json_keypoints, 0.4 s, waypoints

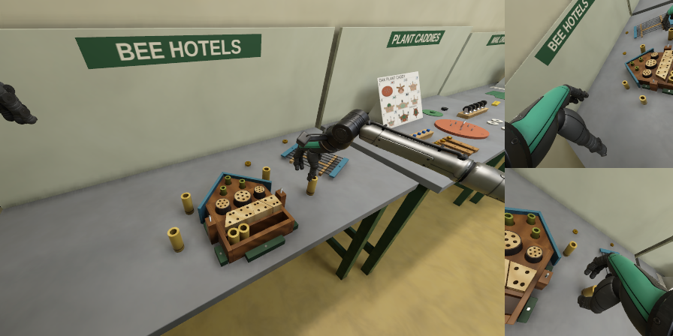R 617 -218 143, 0 1 -100, 97 23 0, 43, tips 15 18 125, 24 76 125, 7 76 126, -10 40 66, -21 39 59. L 410 331 396, 0 0 -100, -99 16 0, 96, tips 15 12 123, 21 -106 124, 4 -106 125, -13 -107 122, -28 -104 102. Base. Head -5 31. Camera 132 -8 521, 80 -8 -59, -9 -100 1
{"right": {"points": [617.4, -218.4, 263.0, 586.3, -224.9, 143.1, 647.8, -210.1, 143.0], "thumb": [14.5, 17.6, 124.6], "index": [24.0, 75.9, 125.5], "middle": [6.5, 75.8, 125.5], "ring": [-9.7, 39.9, 65.7], "little": [-21.4, 39.1, 59.4]}, "left": {"points": [409.2, 330.7, 516.4, 352.3, 340.0, 396.2, 466.7, 321.1, 396.6], "thumb": [15.1, 12.0, 123.1], "index": [21.1, -105.7, 124.2], "middle": [4.0, -106.2, 125.3], "ring": [-12.5, -106.9, 121.5], "little": [-28.1, -104.4, 102.2]}, "base": [0.0, 0.0, 0.000], "head": [-0.089, 0.535]}

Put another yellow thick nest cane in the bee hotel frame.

{"right": {"points": [660.7, -273.2, 239.0, 631.4, -281.4, 118.7, 693.0, -266.1, 119.4], "thumb": [14.7, 17.4, 124.7], "index": [23.9, 75.8, 125.5], "middle": [6.5, 75.9, 125.5], "ring": [-9.8, 40.0, 65.4], "little": [-20.7, 39.2, 58.5]}, "left": {"points": [409.1, 330.7, 516.3, 352.2, 339.9, 396.1, 466.6, 321.1, 396.4]}, "base": [0.0, -0.1, 0.000]}
